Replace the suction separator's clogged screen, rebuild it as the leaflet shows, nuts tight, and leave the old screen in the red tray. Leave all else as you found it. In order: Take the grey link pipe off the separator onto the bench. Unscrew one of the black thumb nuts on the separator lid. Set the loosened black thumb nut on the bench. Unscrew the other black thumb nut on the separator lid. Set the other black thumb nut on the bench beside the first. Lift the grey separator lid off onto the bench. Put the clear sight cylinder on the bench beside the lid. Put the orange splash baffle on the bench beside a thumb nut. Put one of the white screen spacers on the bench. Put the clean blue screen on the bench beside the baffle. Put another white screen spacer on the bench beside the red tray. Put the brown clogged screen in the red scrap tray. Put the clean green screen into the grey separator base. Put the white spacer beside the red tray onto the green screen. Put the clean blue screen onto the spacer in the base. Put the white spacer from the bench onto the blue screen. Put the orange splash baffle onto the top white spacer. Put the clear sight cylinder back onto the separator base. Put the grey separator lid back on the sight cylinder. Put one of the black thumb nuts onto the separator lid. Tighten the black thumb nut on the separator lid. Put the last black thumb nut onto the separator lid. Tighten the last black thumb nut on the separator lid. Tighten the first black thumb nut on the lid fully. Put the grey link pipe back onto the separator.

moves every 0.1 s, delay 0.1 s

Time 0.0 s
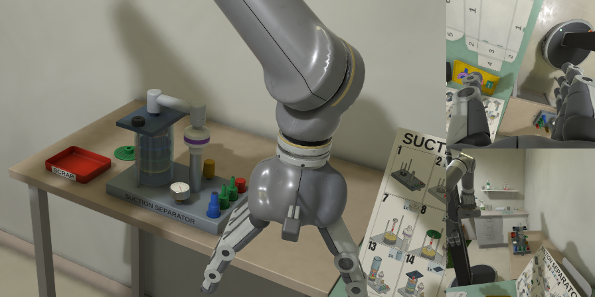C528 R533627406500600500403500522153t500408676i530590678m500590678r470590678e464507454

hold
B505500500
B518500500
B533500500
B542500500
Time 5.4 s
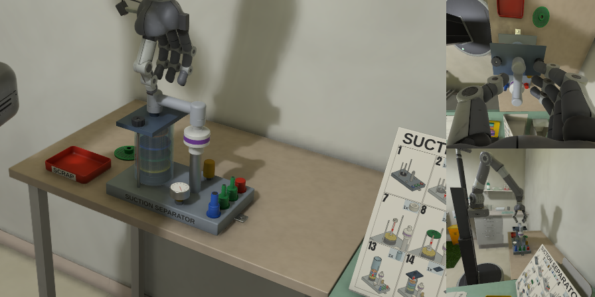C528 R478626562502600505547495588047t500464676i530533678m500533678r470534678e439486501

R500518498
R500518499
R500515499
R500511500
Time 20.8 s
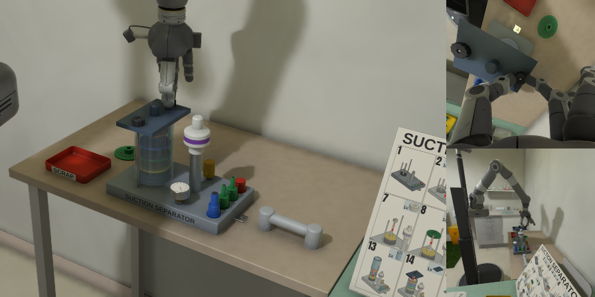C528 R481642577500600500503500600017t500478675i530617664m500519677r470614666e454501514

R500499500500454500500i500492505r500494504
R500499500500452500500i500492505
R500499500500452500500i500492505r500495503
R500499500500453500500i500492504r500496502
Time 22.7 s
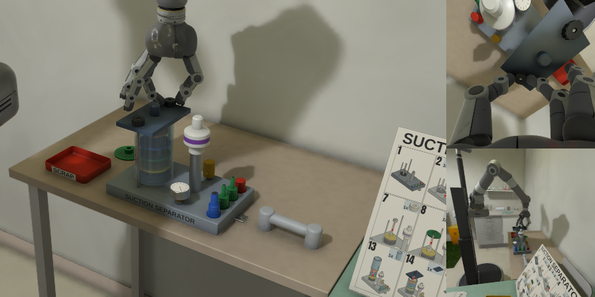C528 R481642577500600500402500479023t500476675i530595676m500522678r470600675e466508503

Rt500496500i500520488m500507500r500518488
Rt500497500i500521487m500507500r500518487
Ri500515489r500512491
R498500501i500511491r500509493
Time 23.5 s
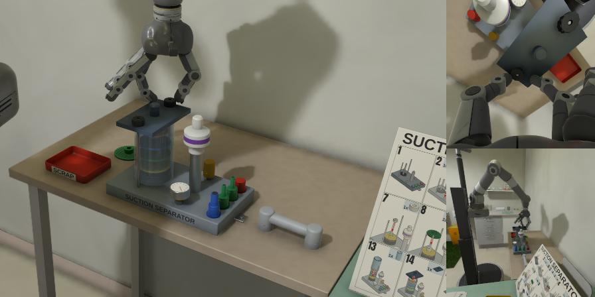C528 R478641579501600500402501482036t500470676i530623658m500529678r470623659e465507505

R481500499500504501500t500499500i500503497m500503501r500505496e496496501
R482501492500504501500r500509492e497496498
R488501488500504500500i500507495r500508493e496494495
R494501485500504500500t500495502
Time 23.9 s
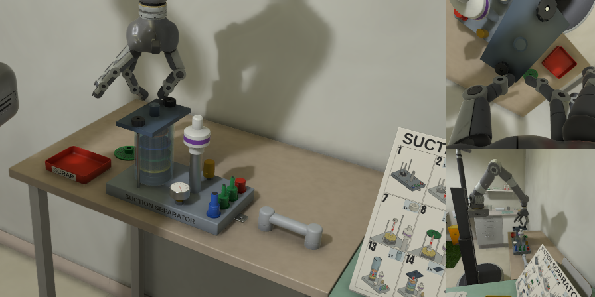C528 R470641579500600500401500487025t500474675i530622659m500522676r470621661e463505507

R501501483500504500500t500496502r500503497
R507501483500504500500t500496501
R514501487500504500500t500495501
R518501493500504501500t500494501r500503497
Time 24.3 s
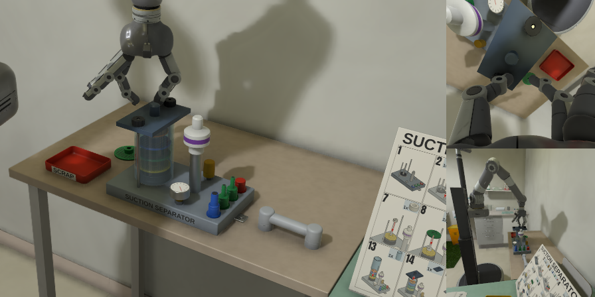C528 R469641573501600500400501493031t500473675i530624657m500527678r470623659e461503503

R520500501500504500500t500493502
R520500508500504500500t500492502
R516500515500503500500t500492502
R509501519500503500500
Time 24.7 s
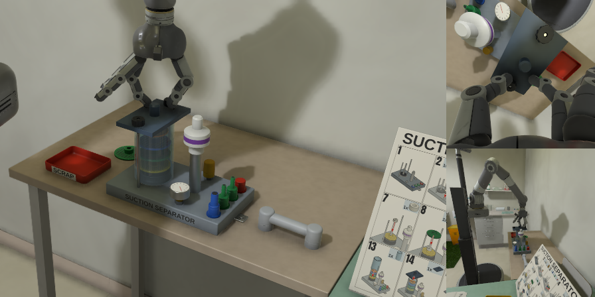C528 R477641572500600500400500500034t500469676i530624658m500527678r470622659e463504502

R502500520500503500500
R496499518500503500500t500499500
R490498515500503500500t500502499
R486498511500504500500t500504499
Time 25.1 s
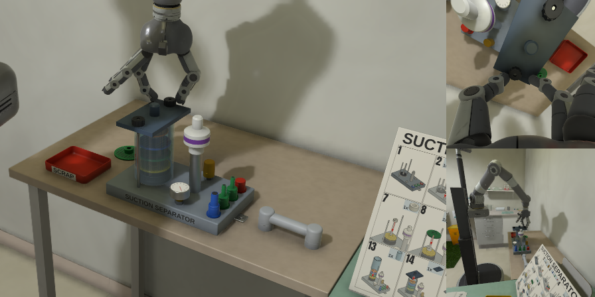C528 R478641580500600500400500505039t500465677i530624658m500527678r470622659e464507507

R484499505500504500500t500506499
R482500498500504500500t500507499
R484501489500504500500t500508498
R489502483500504500500
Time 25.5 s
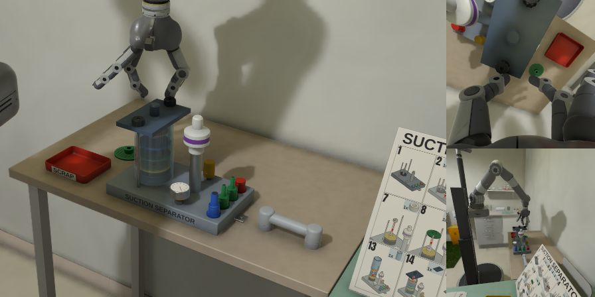C528 R471641583500600500401500511036t500468677i530624658m500527678r470622659e461506510

R497502480500504500500t500503499
R504501482500504500500e501496488
R510500486500504500500t500499501
R515500490500504500500t500497501
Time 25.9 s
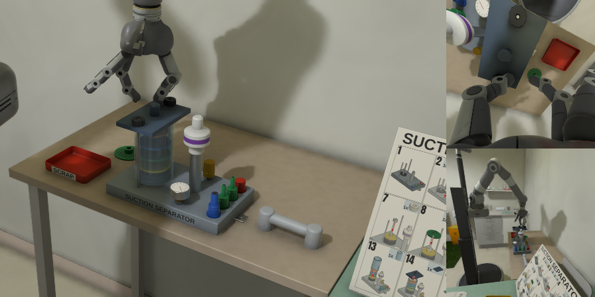C528 R469641575500600500401500516029t500475674i530624658m500527678r470622659e460502506

R518500496500504500500t500495501
R519500503500504500500t500493502
R518500511500503500500t500492502
R514500518500503500500t500493502
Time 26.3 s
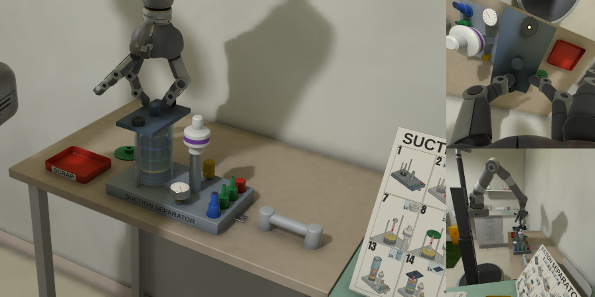C528 R476641572500600500403500523029t500474675i530624658m500527678r470622659e461503504

R506501521500503500500t500496501
R499500520500503500500
R493498518500503500500
R488498515500504500500t500502500
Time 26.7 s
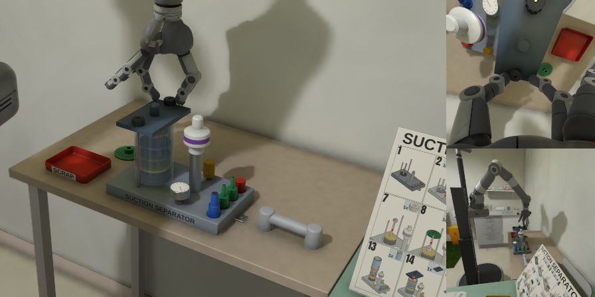C528 R479641580500600500404500528038t500466677i530624658m500527678r470622659e463506508

R484499509501504500500t500504499
R482500502501504500500t500505499
R482501493500504500500t500506499
R486502486499504500500t500505499
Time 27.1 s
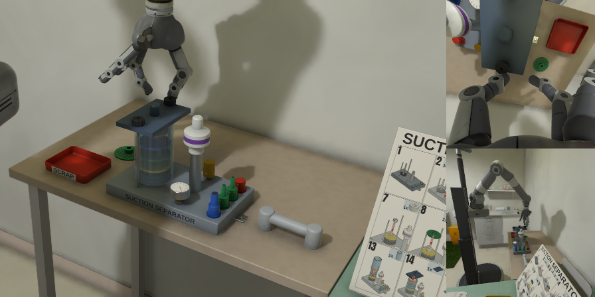C528 R473641585500600501406500533037t500467677i530624658m500527678r470622659e461506512

R493502482499504500500t500502499
R500501481500504500500
R507500483500505501500
R512500486500505501500t500496501
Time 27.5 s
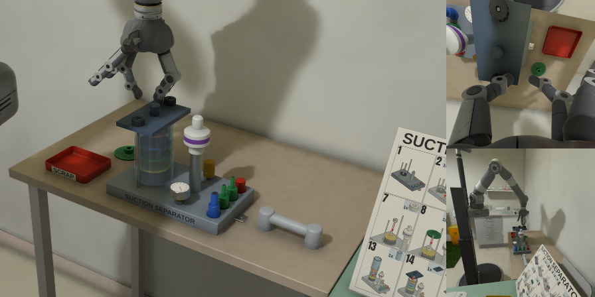C528 R469641579501600500408501538029t500475674i530624658m500527678r470622659e458502510

R517501491500504500500t500495502
R521501497500503500500t500493502e508506494
R524499504500503500500t500492503e510509496
R525499509500503500500t500493502
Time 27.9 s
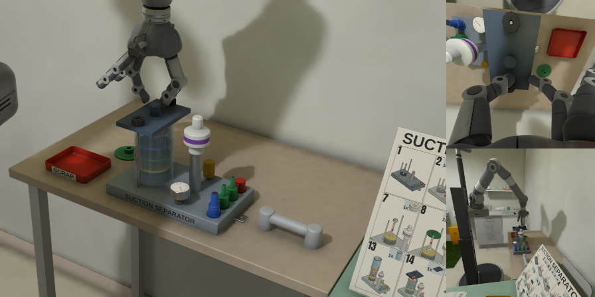C528 R475641574500600500410500544030t500474675i530624658m500527678r470622659e460502506

R515500507500502500500
Rt500500499
R500499499t500502499
hold
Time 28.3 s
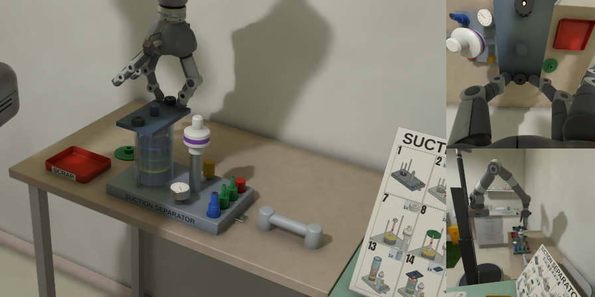C528 R481641577500600500412500547036t500468676i530624658m500527678r470622659e462505506

hold
hold
R497500509t500501500
R495500519
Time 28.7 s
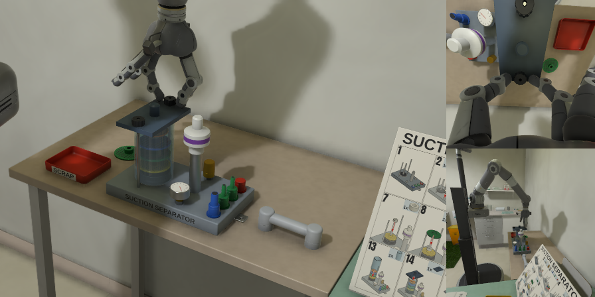C528 R481641577500600500412500547035t500469676i530624658m500527678r470622659e462505506

R493500521
R489499517
R484499510t500502500
R481499503
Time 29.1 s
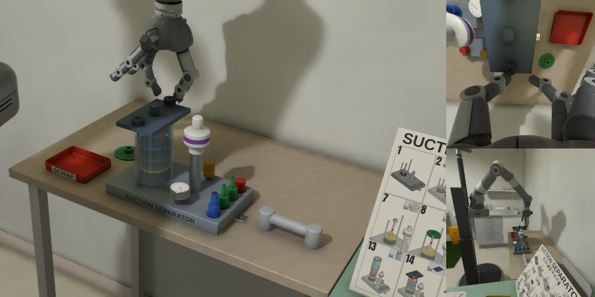C528 R478641585500600500412500547035t500469676i530624658m500527678r470622659e462507512

R481501495t500502500
R484502488
R490502483
R497501481t500498500
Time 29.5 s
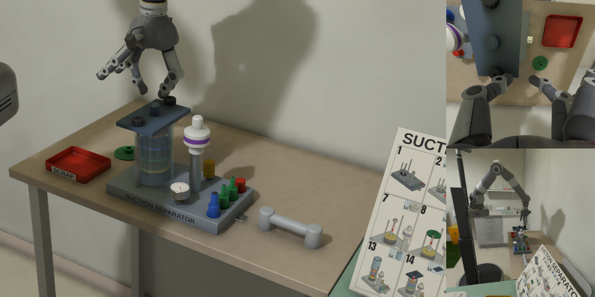C528 R470641584500600500412500547031t500473675i530624658m500527678r470622659e459504512

R505501481t500497501
R512501484t500496501
R517501489t500494501
R521500496t500493501
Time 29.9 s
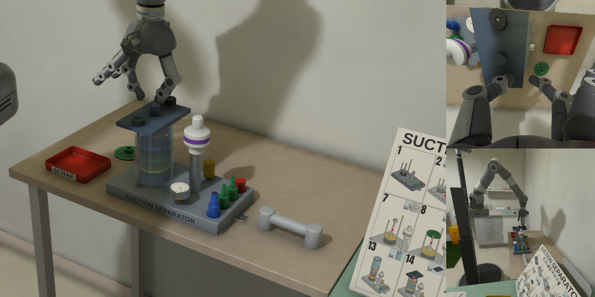C528 R471641576500600500412500547029t500474675i530624658m500527678r470622659e458502508

R524499503
R522499507t500496501
R513500504t500500501
Rt500502500
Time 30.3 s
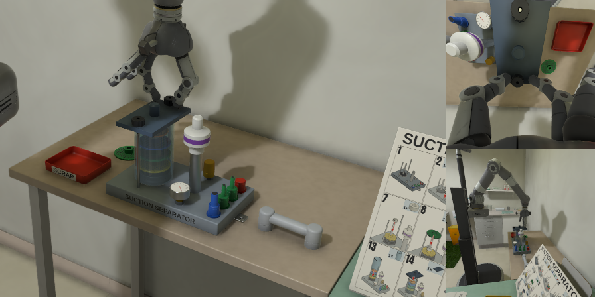C528 R480641576500600500412500547036t500468676i530624658m500527678r470622659e461504507

hold
hold
R501499500
Rt500505500m500497501r500503498
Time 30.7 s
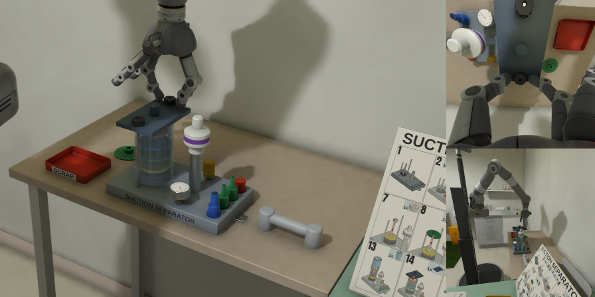C528 R481641577500600500412500547035t500469676i530624658m500527678r470622659e462505507

R500499500t500513500m500489501
Rm500488500
Rt500503499m500496499r500501499
Rt500504497i500498502m500493496r500496503
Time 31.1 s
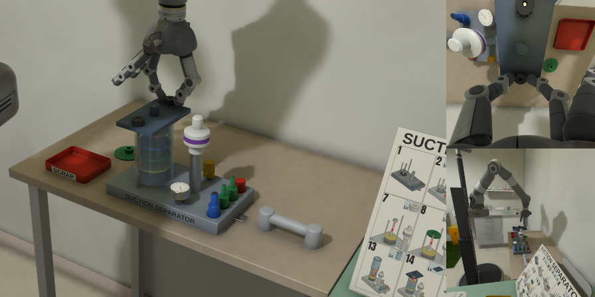C528 R481641577500600500412500547022t500477677i530624658m500521679r470624657e462505507

Rt500507496i500493506m500488494r500493506
R500500500500499500500i500490508r500493506
R500499500500493500500i500491507m500489496r500492506
R500499500500486500500t500507498i500492506r500492506e505503494
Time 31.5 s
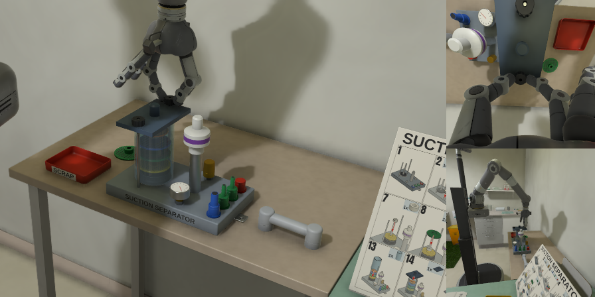C528 R481641577500600500412500547020t500477675i530618663m500520677r470619662e462505507

R500499500500483500500i500492505r500492506
R500499500500483500500i500492505r500492505
R500498500500483500500i500493504r500492505
R500497500500483500500i500492504r500492505
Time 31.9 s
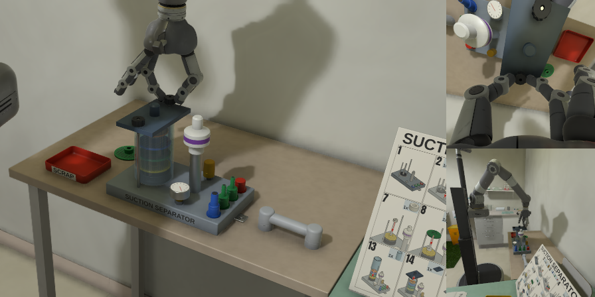C528 R481640577500600500403500524020t500477675i530608670m500520678r470610669e463506505

R500496500500484500500i500493504r500492505
R500495500500485500500i500493503r500493504
R501491501500491500500i500494503r500496502
R504487503
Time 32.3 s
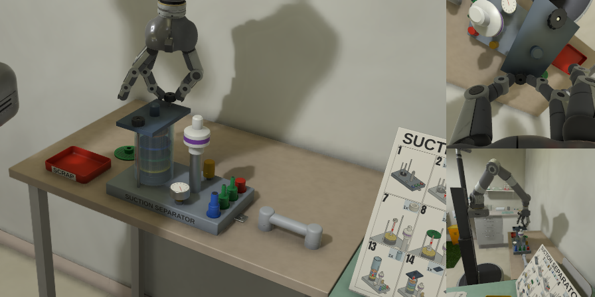C528 R481639577500600500400500499020t500477675i530600674m500520678r470600674e464506503

R514485511
R526487520500500500500i500498501r500498500
R536496528
R540506531r500498501
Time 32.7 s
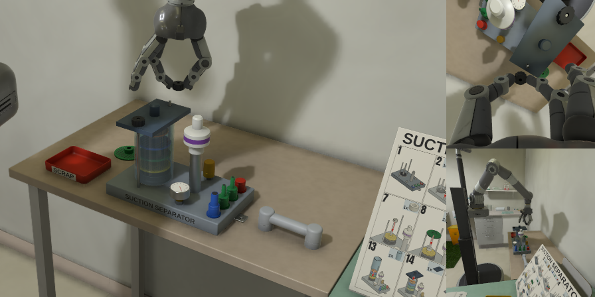C528 R487632582500600500400500497020t500477675i530596676m500520678r470598675e465507504

R538517531
R535527528e519540524
R531536524
R526543519
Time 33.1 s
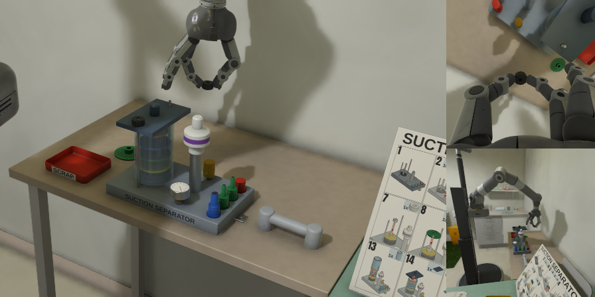C528 R504639595499600499400499497020t500477675i530595676m500520678r470596676e472522515

R519548515
R514551511
R509553507
R506553505
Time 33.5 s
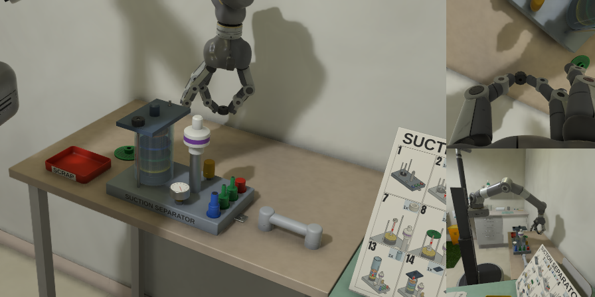C528 R513659603499600499400499497020t500477675i530595676m500520678r470596676e477542525

R503548502e505536507
R500541501
R500531500
R500523500
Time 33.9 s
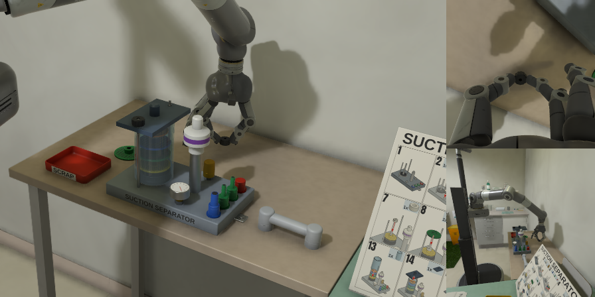C528 R514681604499600499400499497020t500477675i530595677m500520678r470596676e478558530

R500515500
R499509500t500506499m500492498r500499500
R500504500t500502499m500497499
R500501500t500499500m500501500r500501500
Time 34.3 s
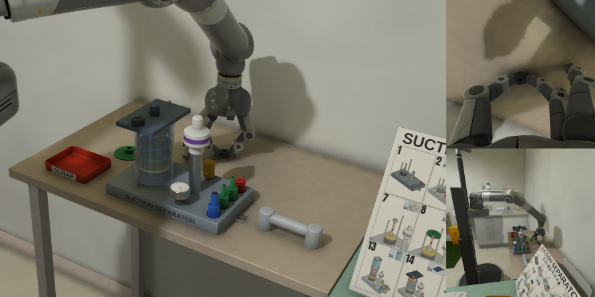C528 R514688604500600500400500497020t500477675i530595677m500520678r470595676e478563531

Rt500498500m500502500r500501500
Rt500496500m500503500
Rt500496500m500504500
Ri500504498r500503498
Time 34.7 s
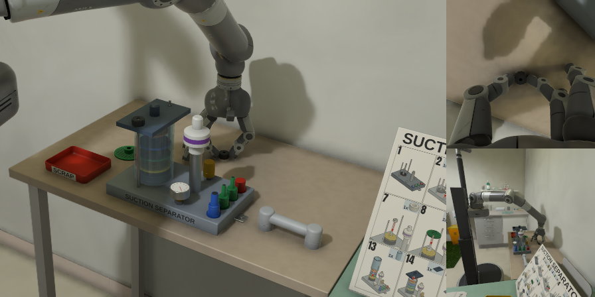C528 R514688604500600500400500497025t500475676i530595677m500523678r470596676e478563531

Rt500497500i500516491m500503500r500515491
Ri500519489r500521487
Ri500519488r500521486
Ri500515490m500501500r500514490
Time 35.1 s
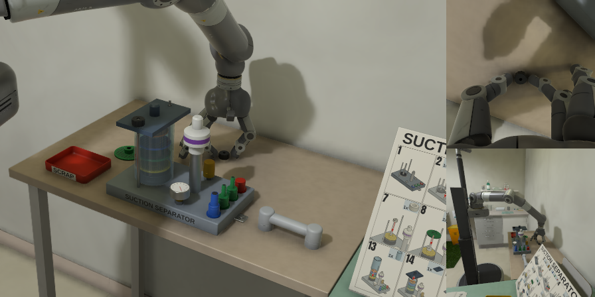C528 R514688604500600500400500497032t500471676i530607670m500527678r470608669e478563531

Ri500511491r500509493
Ri500507494r500505496
hold
Rr500501499
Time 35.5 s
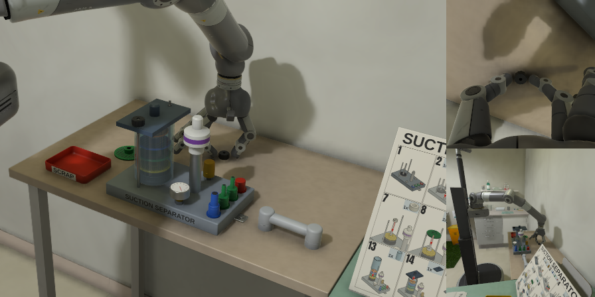C528 R514688604500600500400500497034t500471676i530622659m500527678r470624658e478563531

R500499500i500501499
R500494500
R500486500500501500500
R498474499500506500500r500502498
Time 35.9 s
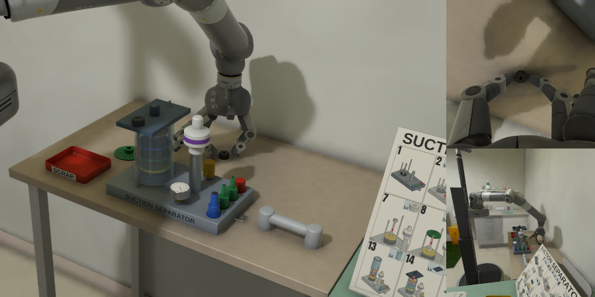C528 R515687604500600500400500497034t500471676i530624657m500528678r470623659e478562531

R496463496500511500500
R494456493500515500500
R490454489500517500500e497458484
R486454485500518501500
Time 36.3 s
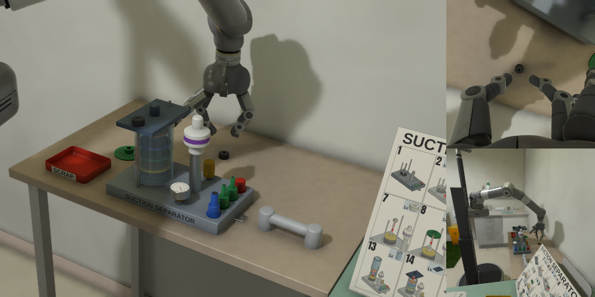C528 R513670602501600500401501515034t500471676i530624657m500528678r470623659e478549528

R483456481500519501500
R479459478499519501500
R476463476499518501500
R474466473500518501500
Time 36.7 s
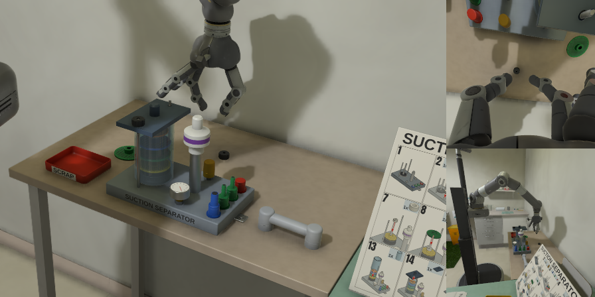C528 R505651593501600500410501543034t500471676i530624657m500528678r470623659e474528519

R472468470500518501500
R471472468499518501500
R469476468499518501500e478465477
R468479468500518501500
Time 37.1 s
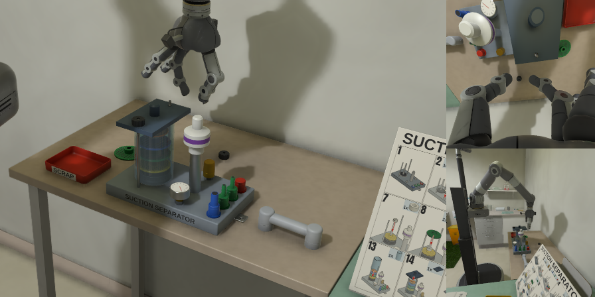C528 R491637577501600501427500569034t500471676i530624657m500528678r470623659e463505505

R468482465500518501500
R466486464499518501500
R466491465499518501500
R468498467500517501500
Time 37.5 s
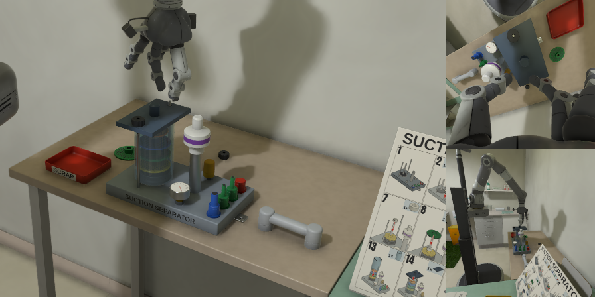C528 R479630563501600500446500584034t500471676i530624657m500528678r470623659e453494498

R471506469500516501500
R479514477499514501500
R487520486499511501500
R494522493499506501500
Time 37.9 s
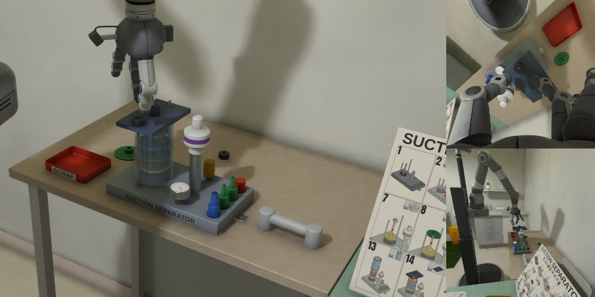C528 R468634551501600500467500595034t500471676i530624657m500528678r470623659e443487495

R498519498500502501500
R499512500
R500506500
R500502500
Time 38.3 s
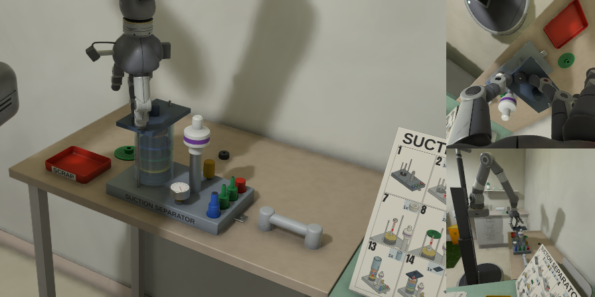C528 R467641550500600500471500596034t500471676i530624657m500528678r470623659e447490498

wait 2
R500500500
R500501500t500504500m500496500r500502498
Rt500505500m500495500
Rm500495500
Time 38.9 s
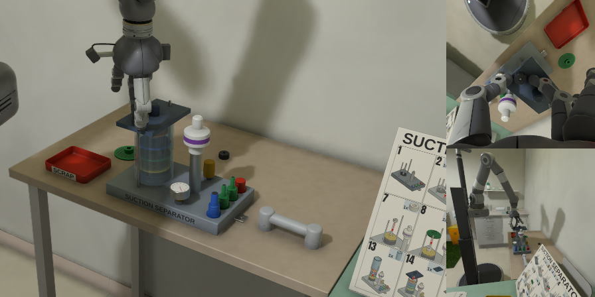C528 R467642550500600500471500596031t500472676i530624657m500526678r470622659e447490499

Rt500499500m500495500
Rt500499500m500495500
Rt500501500m500498500
R500500500500497500500t500507498i500497503m500492497r500501499
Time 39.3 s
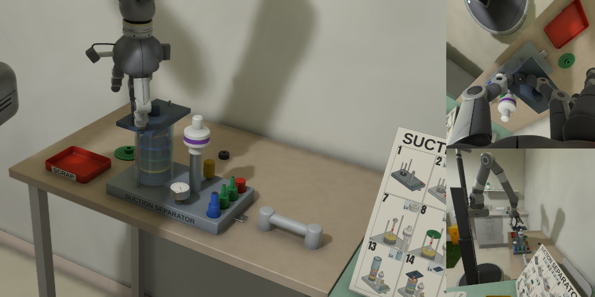C528 R467642550500600500471500596026t500472676i530624657m500521678r470622660e447490499

R500501499500480500500t500508498i500495504r500499500
R500501499500462500500t500508498i500494505m500490496r500499501e510505488
R500500500500453500500i500493505m500489496r500499500
R501500500500452500500t500507498i500495504m500488496r500501499
